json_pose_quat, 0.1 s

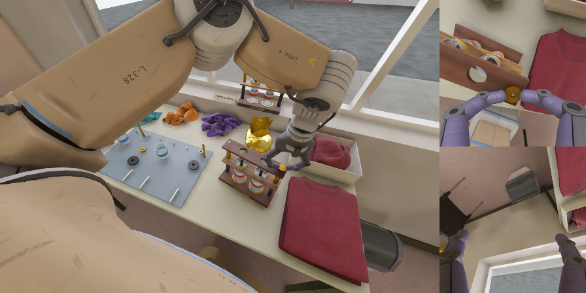R 460 -432 370, 40 -10 -91, 26 97 0, 126, tips 0 -74 146, 0 74 147. L 440 61 197, 0 0 -100, 46 -89 0, 18, tips 0 18 130, 0 -17 131. Base. Head 36 48. Camera 91 44 626, 54 39 -74, 59 -81 0
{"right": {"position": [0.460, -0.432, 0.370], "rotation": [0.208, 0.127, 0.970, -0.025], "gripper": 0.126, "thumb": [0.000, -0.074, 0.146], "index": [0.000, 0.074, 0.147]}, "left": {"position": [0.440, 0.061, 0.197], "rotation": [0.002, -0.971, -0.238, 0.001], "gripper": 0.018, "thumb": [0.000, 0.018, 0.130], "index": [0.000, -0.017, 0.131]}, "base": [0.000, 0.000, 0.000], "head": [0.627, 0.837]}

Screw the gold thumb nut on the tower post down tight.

{"right": {"rotation": [0.208, 0.127, 0.970, -0.026]}, "left": {"position": [0.440, 0.062, 0.197], "rotation": [0.002, -0.970, -0.242, 0.002], "gripper": 0.003, "thumb": [0.000, 0.000, 0.119], "index": [0.000, 0.010, 0.112]}, "head": [0.626, 0.837]}
